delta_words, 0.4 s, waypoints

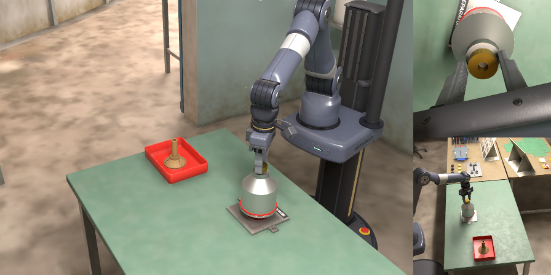R 158 808 1186, 0 100 0, -36 0 -93, 43. Camera 990, 0 52 86, 100 0 0

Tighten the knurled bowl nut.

R near 1 ccw 47 close 40
